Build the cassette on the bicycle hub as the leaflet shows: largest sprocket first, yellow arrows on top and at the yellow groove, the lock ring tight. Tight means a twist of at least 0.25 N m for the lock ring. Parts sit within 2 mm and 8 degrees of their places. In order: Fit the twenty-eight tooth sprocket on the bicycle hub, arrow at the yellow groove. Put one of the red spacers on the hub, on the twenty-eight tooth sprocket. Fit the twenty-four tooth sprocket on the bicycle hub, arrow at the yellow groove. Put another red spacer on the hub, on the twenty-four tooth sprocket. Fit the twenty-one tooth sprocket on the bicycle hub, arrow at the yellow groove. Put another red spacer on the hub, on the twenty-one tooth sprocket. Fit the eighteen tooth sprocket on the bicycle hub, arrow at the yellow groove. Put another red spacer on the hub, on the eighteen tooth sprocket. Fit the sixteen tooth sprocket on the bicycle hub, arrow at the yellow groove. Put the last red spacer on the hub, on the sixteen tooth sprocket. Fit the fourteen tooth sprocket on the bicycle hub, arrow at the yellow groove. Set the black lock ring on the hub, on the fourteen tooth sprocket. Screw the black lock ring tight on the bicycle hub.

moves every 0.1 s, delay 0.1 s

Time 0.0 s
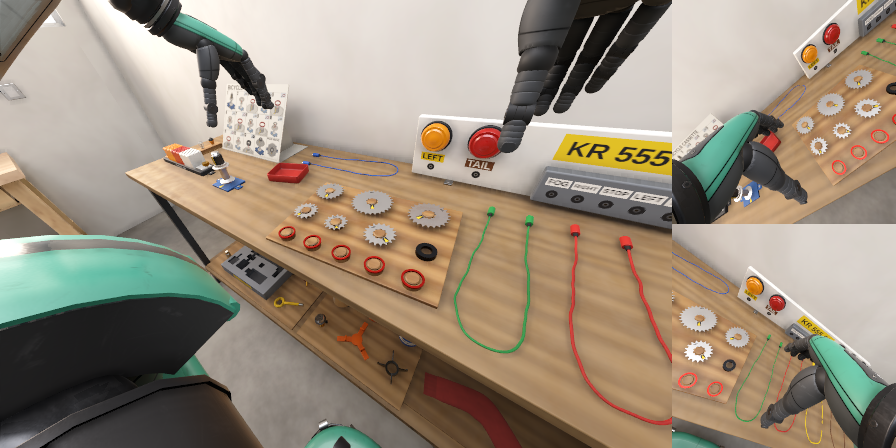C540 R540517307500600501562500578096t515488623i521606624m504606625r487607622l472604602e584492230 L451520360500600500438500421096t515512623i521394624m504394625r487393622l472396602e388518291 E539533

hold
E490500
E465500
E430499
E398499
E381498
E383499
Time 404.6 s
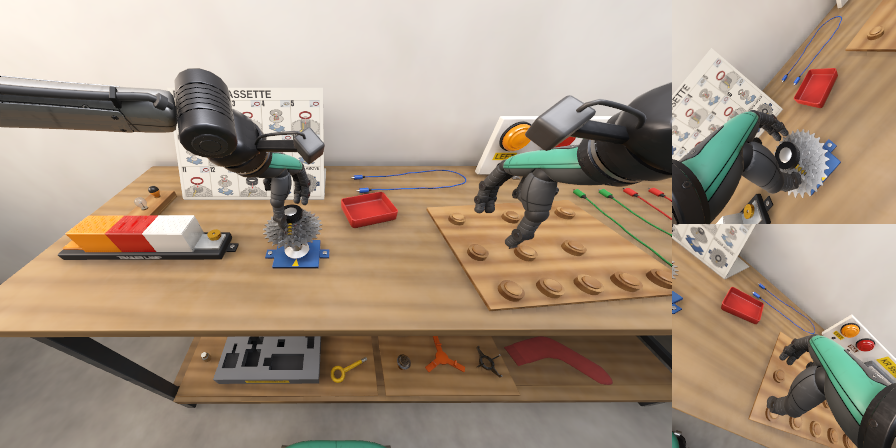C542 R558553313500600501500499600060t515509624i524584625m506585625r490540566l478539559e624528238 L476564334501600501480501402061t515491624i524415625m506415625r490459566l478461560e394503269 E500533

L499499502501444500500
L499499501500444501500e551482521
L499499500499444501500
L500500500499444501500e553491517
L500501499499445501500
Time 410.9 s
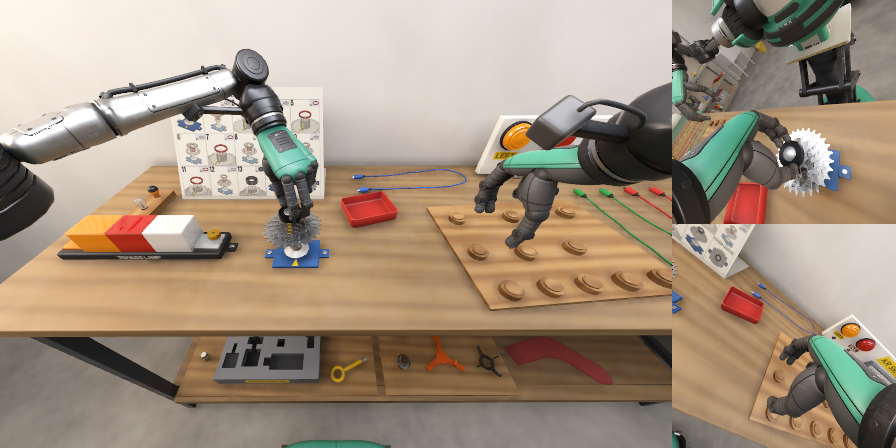C542 R558553313500600501500499600060t515509624i524584625m506585625r490540566l478539559e624528238 L475564334502600499439502579033t516478624i524430625m506431625r490457556l478458550e413523290 E500533

Lt502478493i498511497m500510496
hold
Lt502479494m500510496l500500501
Lt501485496i499505499m500507497r500501502
Lt501500500i500494501m500496500r500500504l501503503
Lt500515501i500484501m500486500r500504506l501502507
Lt500519501i500481501m500483500r500502505l501502507
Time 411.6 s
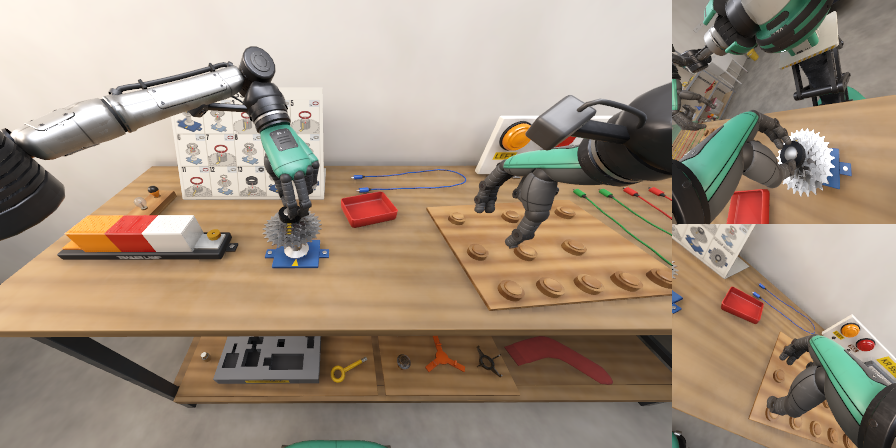C542 R558553313500600501500499600060t515509624i524584625m506585625r490540566l478539559e624528238 L475563334502600499443502582024t515472623i523434624m506432625r490457557l478459552e415523291 E500533

Lt500523502i500482501m500487501r500501503
Lt500523501i500494500r500500502
Lt500509500r500500502l500500501
Lt500499500r500500502l500500501
Lt500495500r500500502
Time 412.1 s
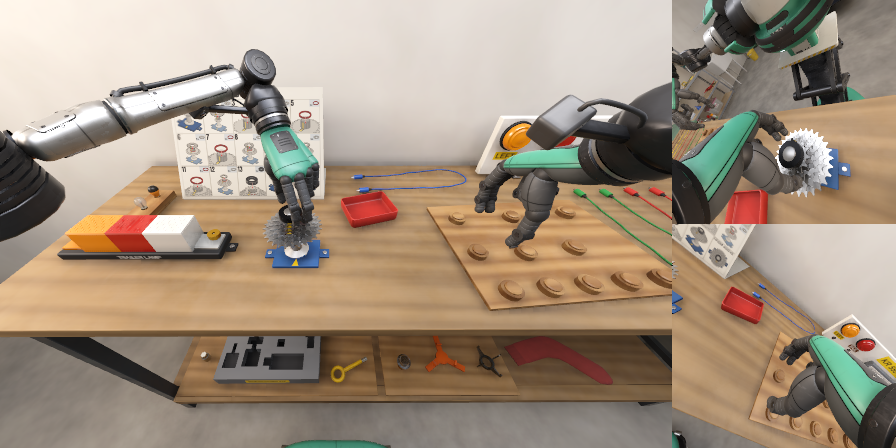C542 R558553313500600501500499600060t515509624i524584625m506585625r490540566l478539559e624528238 L475564334501600498442502582066t515496624i523415625m506415625r490460563l479461559e415523291 E500533

Lr500500502
L500500500500492500500
L500500500500482500500
L499500499500469500500e471498486
L499500499501459500500
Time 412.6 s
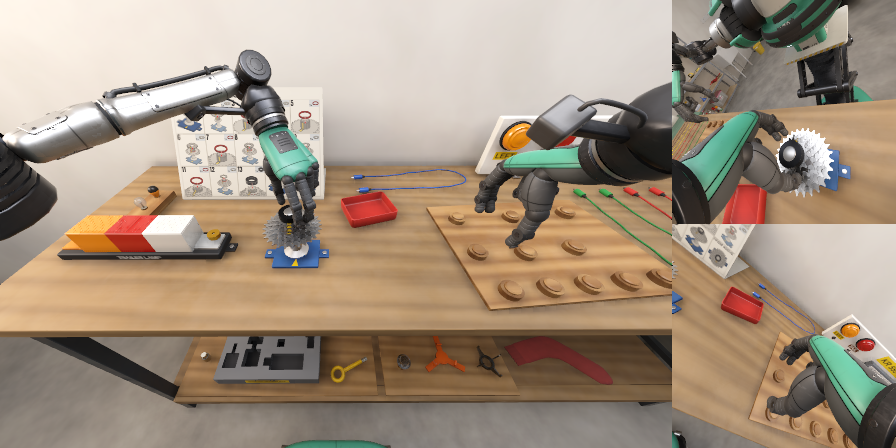C542 R558553313500600501500499600060t515509624i524584625m506585625r490540566l478539559e624528238 L475564334501600499434502575061t515491624i523415625m506415626r490460566l478461559e412523290 E500533

L500499498501451500500
L500500498500447500500e459493470
L500499499500445500500
L500500499501445500500
L501500499501447499500e479480472
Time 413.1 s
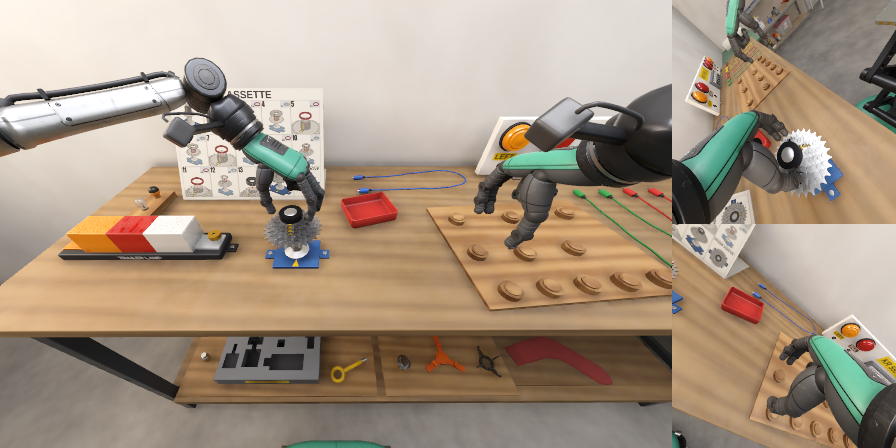C542 R558553313500600501500499600060t515509624i524584625m506585625r490540566l478539559e624528238 L475564334500600499400500501061t515491624i523415625m506415626r490460566l478461559e394520277 E500533

L501499499501449499500
L500499499501451500500e498472485
L500499500501453500500
L500500500501453500500
L500501500500450500500e520474506
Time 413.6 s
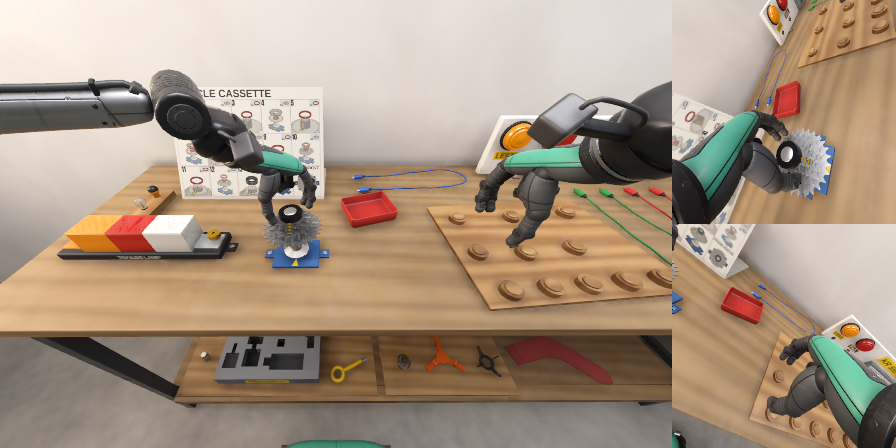C542 R558553313500600501500499600060t515509624i524584625m506585625r490540566l478539559e624528238 L475564334500600501435501424061t515491624i523415625m506415626r490460566l478461559e389509267 E500533

L500499501500447500500
L500499501501445500500e538472517
L501499500501444501500
L500499500501444501500e552479522
L500500500500444501500
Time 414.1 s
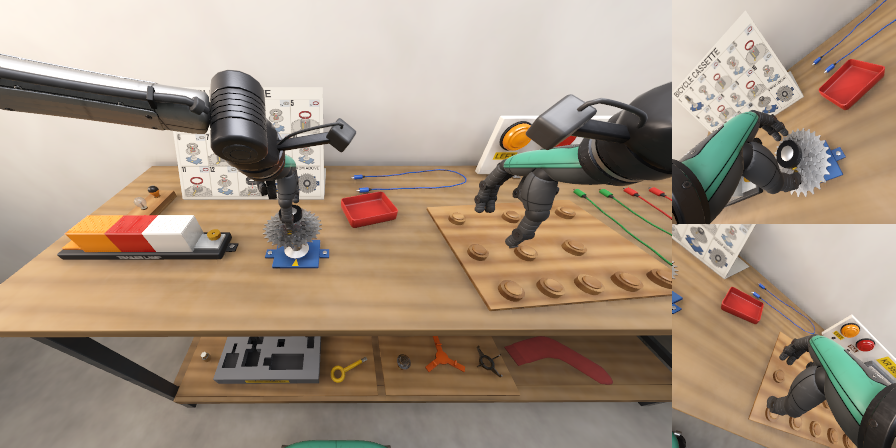C542 R558553313501600501500499600060t515509624i524584625m506585625r490540566l478539559e624528238 L475564334501600501520501402061t515491624i523415625m506415626r490460566l478461559e403496273 E500533

L500499500499444501500e552493520
L501500500499444501500e553495517
L501500500499444501500
L501500499500445501500e541508515
L501500499500448500500
